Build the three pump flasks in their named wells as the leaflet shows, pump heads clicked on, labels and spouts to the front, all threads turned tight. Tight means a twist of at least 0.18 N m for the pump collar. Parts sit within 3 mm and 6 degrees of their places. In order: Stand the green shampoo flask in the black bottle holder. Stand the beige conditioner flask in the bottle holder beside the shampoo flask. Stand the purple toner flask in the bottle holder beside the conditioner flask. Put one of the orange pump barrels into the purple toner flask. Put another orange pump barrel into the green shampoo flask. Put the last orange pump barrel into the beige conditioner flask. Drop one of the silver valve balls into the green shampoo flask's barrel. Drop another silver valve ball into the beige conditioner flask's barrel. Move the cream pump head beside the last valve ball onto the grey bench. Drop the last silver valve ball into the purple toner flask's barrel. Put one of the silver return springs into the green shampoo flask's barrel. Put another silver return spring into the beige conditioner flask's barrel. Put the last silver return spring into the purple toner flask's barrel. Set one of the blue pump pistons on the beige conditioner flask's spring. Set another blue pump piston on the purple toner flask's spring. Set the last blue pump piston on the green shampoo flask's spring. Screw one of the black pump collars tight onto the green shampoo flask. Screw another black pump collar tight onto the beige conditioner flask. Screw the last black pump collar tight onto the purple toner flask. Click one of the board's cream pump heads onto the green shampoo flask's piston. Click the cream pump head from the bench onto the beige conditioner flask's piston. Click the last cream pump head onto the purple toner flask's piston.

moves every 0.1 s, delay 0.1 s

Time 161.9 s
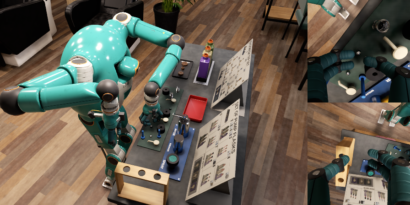C543 R467692409500600500504500600036t500473645i512526647m488526647e392641403 L500756484500600500594500534015t500517630i512485631m488484631e531674548

L499509500
hold
hold
hold
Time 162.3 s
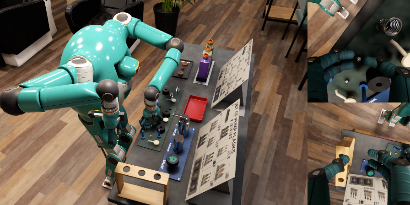C543 R466692409500600500504500600036t500473645i512526647m488526647e392641403 L500761484500600500594500534015t500517630i512485631m488484631e530677547

L501501500
L501503500
L500504499
L500504499
L500503500
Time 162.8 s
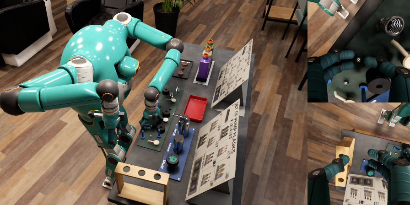C543 R466692409500600500504500600036t500473645i512526647m488526647e392641403 L501763484500600500594500534015t500517630i512485631m488484631e530678547

L499502500
L499502500
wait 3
L499500501t500495500i500505500m500505500
hold
L499500500i500505500m500505500
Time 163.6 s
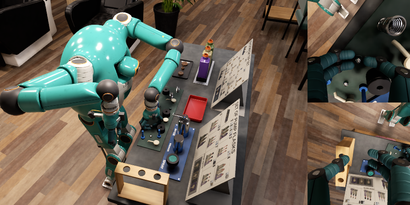C543 R467692409500600500504500600036t500473645i512526647m488526647e392641403 L500763484500600500594500534010t500514629i512487630m488487631e530678547

Lt500501500i500505500m500505500
Lt500502500i500505500m500505500
Li500505500m500505500
Lt500499500i500500499m500500499
